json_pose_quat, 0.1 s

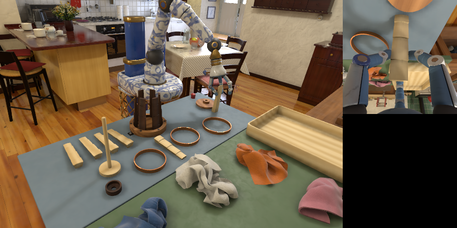R 522 99 131, 35 -1 -94, 47 87 17, 53, tips 0 -24 146, 18 13 146, -50 29 147. Base. Camera 1162 -840 598, -65 59 -49, 66 75 4
{"arm": {"position": [0.522, 0.099, 0.131], "rotation": [0.171, 0.254, 0.951, 0.043], "gripper": 0.053, "thumb": [0.000, -0.024, 0.146], "index": [0.018, 0.013, 0.146], "middle": [-0.050, 0.029, 0.147]}, "base": [0.000, 0.000, 0.000]}

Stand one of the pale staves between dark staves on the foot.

{"arm": {"position": [0.521, 0.100, 0.130], "rotation": [0.176, 0.253, 0.950, 0.040], "gripper": 0.038, "thumb": [0.000, -0.020, 0.145], "index": [0.015, 0.008, 0.145], "middle": [-0.049, 0.029, 0.147]}}
